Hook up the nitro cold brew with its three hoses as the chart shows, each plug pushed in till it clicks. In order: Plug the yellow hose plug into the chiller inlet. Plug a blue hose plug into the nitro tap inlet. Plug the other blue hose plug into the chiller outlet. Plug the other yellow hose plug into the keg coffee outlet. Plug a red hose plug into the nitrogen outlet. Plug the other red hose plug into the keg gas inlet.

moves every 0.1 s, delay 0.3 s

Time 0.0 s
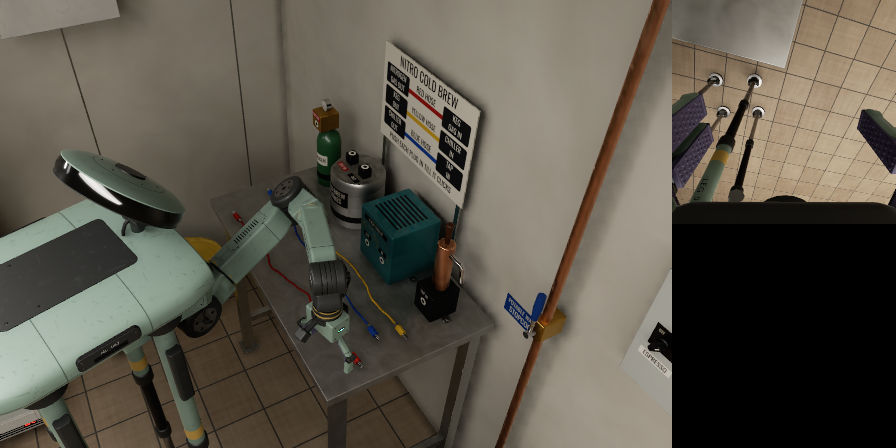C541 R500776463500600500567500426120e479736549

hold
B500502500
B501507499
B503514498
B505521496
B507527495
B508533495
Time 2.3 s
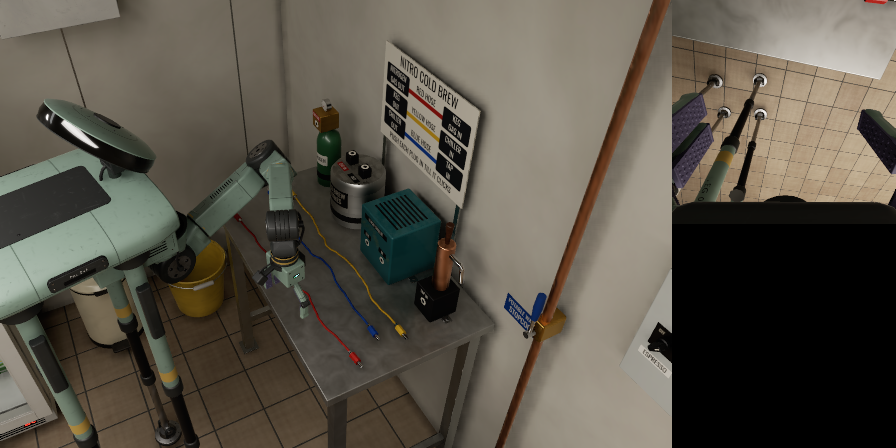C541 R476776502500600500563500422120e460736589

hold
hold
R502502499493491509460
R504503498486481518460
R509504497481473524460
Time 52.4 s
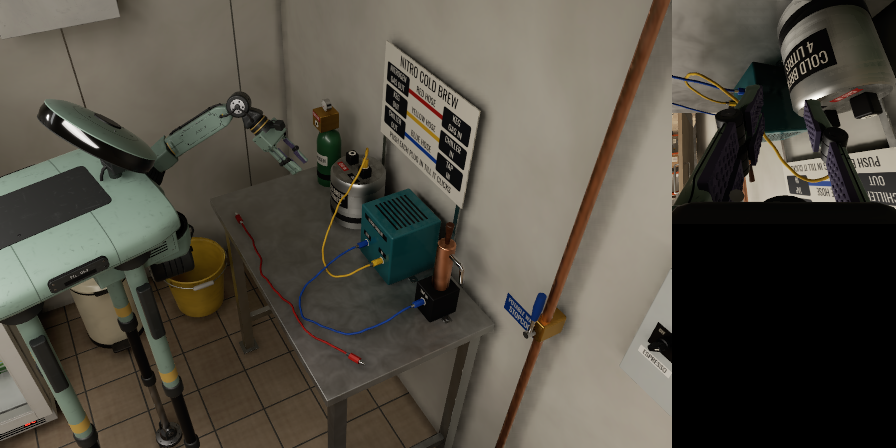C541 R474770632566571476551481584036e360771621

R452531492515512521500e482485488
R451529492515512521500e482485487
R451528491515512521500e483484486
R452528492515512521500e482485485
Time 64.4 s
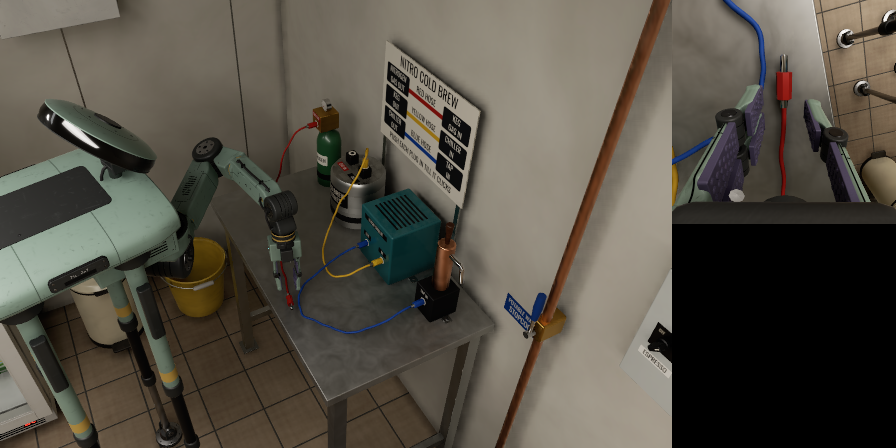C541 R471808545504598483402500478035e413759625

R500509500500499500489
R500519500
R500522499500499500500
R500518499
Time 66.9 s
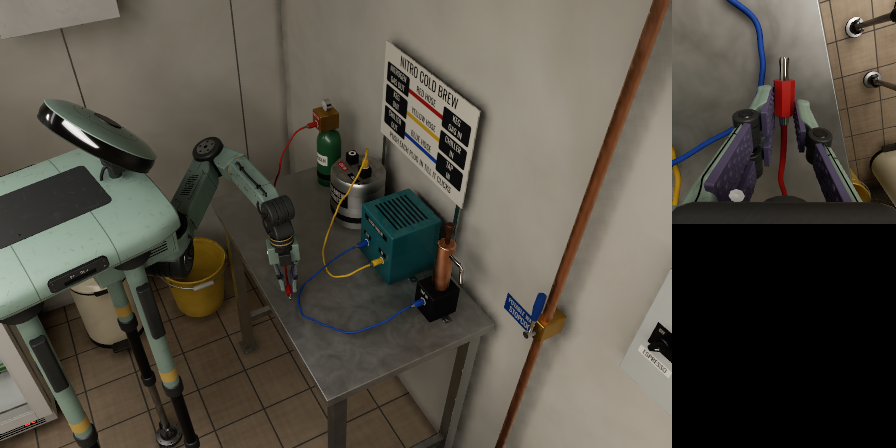C541 R471807547508599490402506482016e413757625

R492465548519512493500e457485497
R497466551520513492500e451485495
R502467552520513491500e453492495
R508469551519512492500e457493493
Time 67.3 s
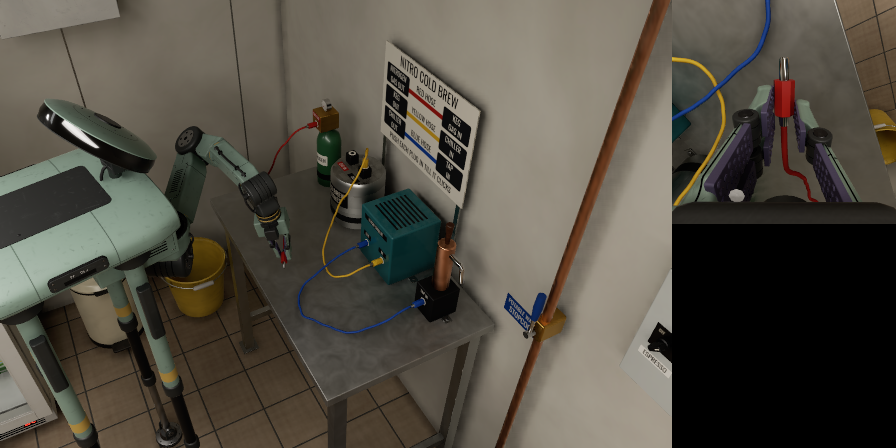C541 R468789562519597512402519503016e402748624

R513471551519512492500e463497493
R517471551519512491500e472506496
R521472551519513491500e479516501
R524474549519513491500e484518502
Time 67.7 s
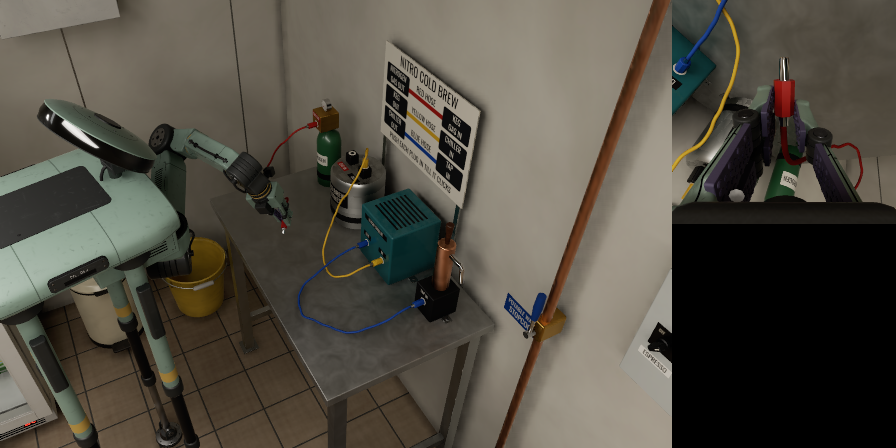C541 R469774585536587534408526529016e379744621

R526474549520513491500e486519502
R527474548519513490500e487521502
R529476548519513490500
R531478547519513490500
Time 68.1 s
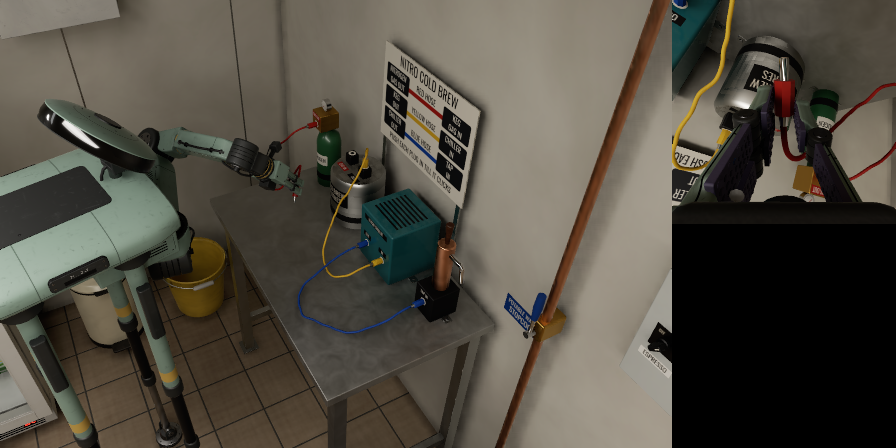C541 R476764603550573545417527549016e373748622

R534481546519513490500
R538485545519513490500e503527505
R540491541519512491500
R541498535518512491500
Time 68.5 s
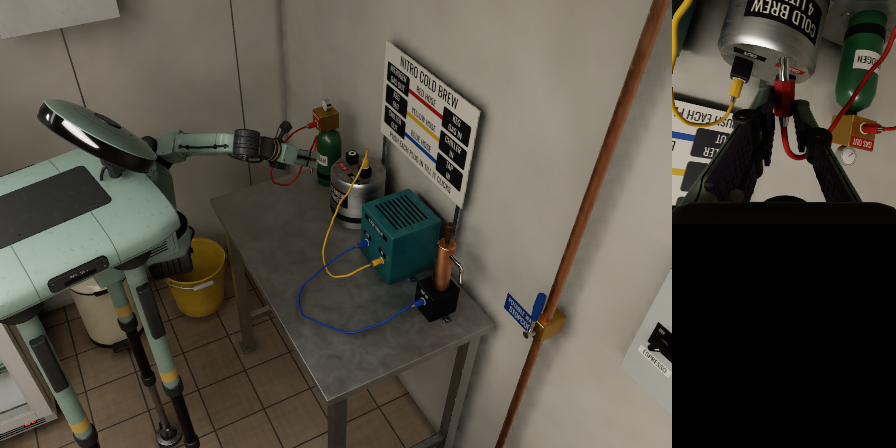C541 R487754622567553552431520569016e370757623

R541503529516511492500
R536506522512509494500
R528507515508506496500
R517505507504503497500
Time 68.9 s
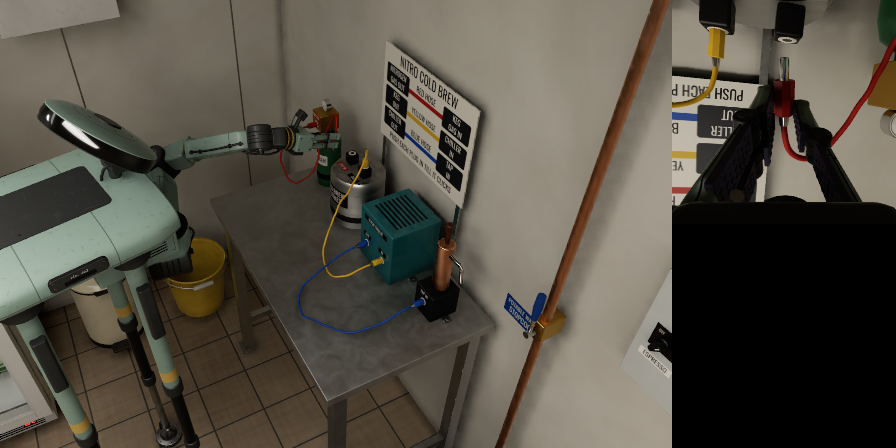C541 R505750641582529549448506585016e375770626

hold
hold
hold
R500501500
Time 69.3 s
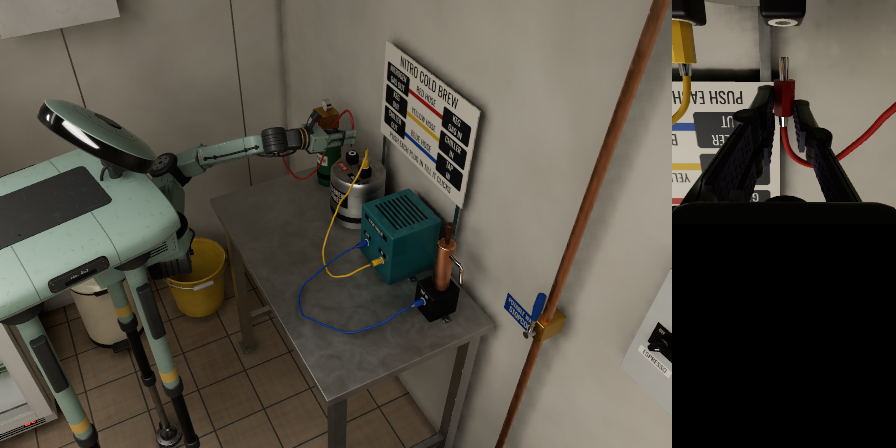C541 R515752646587521545454500589016e378774627

hold
R500506500
R500513501
R500515501
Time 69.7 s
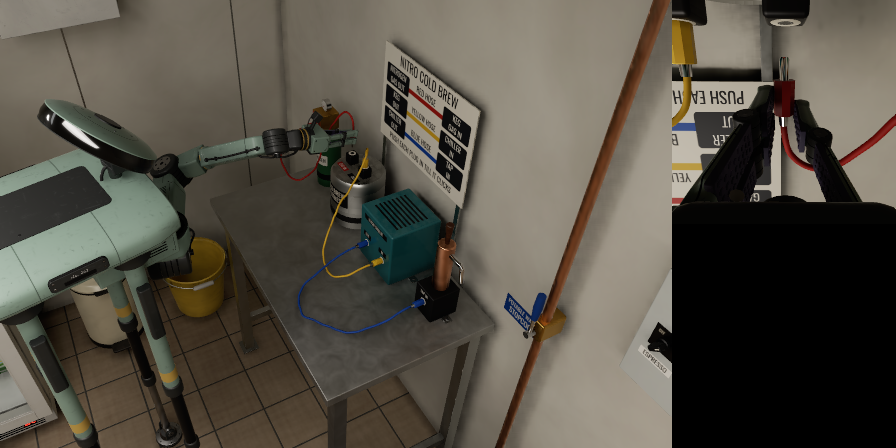C541 R515752646587520545454500589016e379775627

R500511500
R500507499
R500506500
R500507500
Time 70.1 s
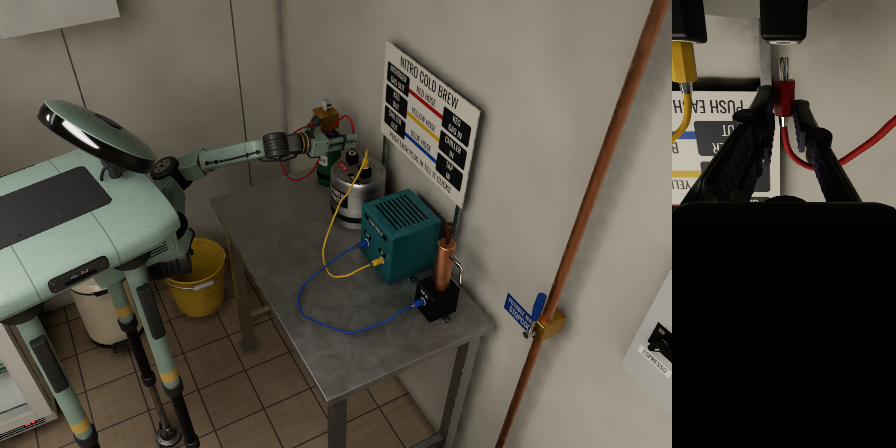C541 R515756647587520545454500589016e378778627

R500508500
hold
R500504500
hold
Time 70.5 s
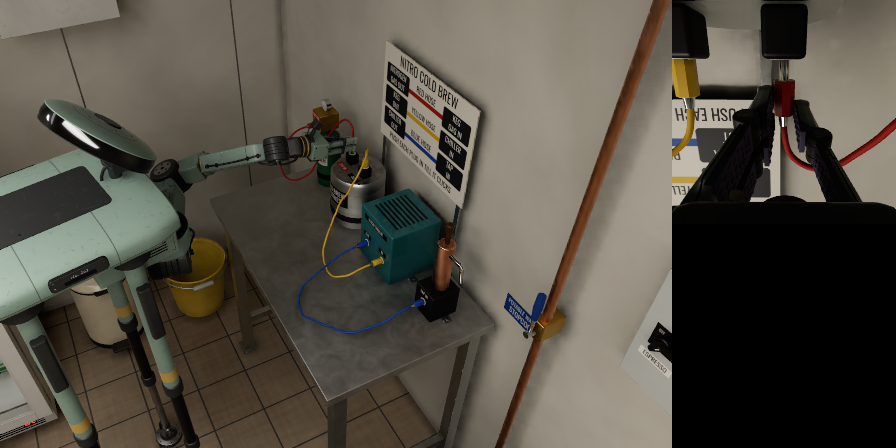C541 R515759646587519545454500589016e378780627

hold
R500509500
R500514501
R501517501
R501515501
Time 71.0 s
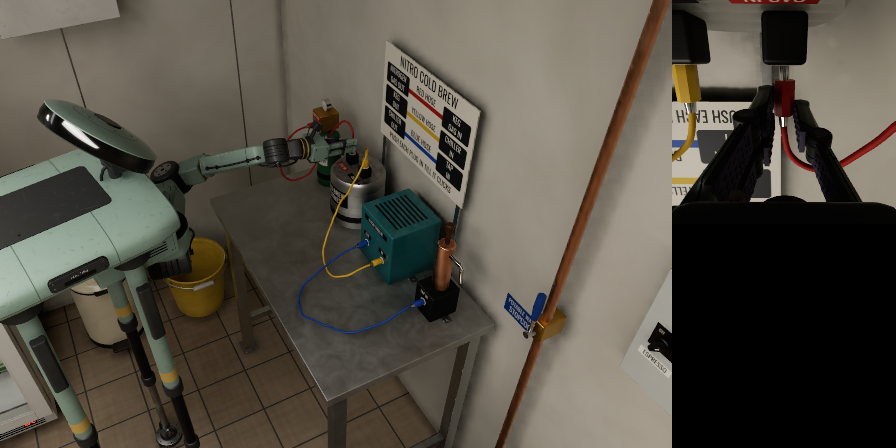C541 R515760646587519545454500589016e378781627

R501515501
R501513501
R501504501
R501499501
